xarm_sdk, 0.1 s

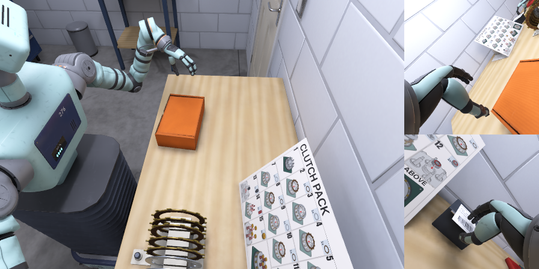R 674 -509 90, 45 -7 -89, 88 -15 45, 35, tips 13 16 105, 18 63 105, 3 63 105. L 416 352 213, 34 -17 -93, -83 42 -38, 69, tips 13 1 104, 17 -79 105, 4 -80 105. Base. Camera 549 -392 745, -6 63 -77, 100 8 -1
right.set_servo_cartesian([674.2, -509.5, 89.9, 153.1, -0.2, 80.4])
right.set_gripper_position(366)
right.move_thumb(12.8, 15.8, 104.6)
right.move_index(17.6, 62.9, 105.2)
right.move_middle(3.2, 63.4, 105.3)
left.set_servo_cartesian([416.0, 352.1, 213.4, -158.0, 0.2, -116.8])
left.set_gripper_position(725)
left.move_thumb(12.6, 1.4, 104.1)
left.move_index(17.4, -79.5, 105.0)
left.move_middle(3.7, -80.4, 104.9)
base.move(0.0, 0.0, 0.0)

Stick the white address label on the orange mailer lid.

right.set_servo_cartesian([685.8, -511.0, 83.9, 153.0, -0.2, 80.2])
right.set_gripper_position(364)
right.move_thumb(12.7, 15.5, 104.6)
right.move_index(17.5, 62.7, 105.2)
right.move_middle(3.2, 63.5, 105.3)
left.set_servo_cartesian([415.8, 352.3, 213.5, -157.9, 0.2, -116.8])
left.set_gripper_position(726)
left.move_thumb(12.5, 1.4, 104.1)
left.move_middle(3.7, -80.7, 105.0)
base.move(0.0, 0.1, 0.0)
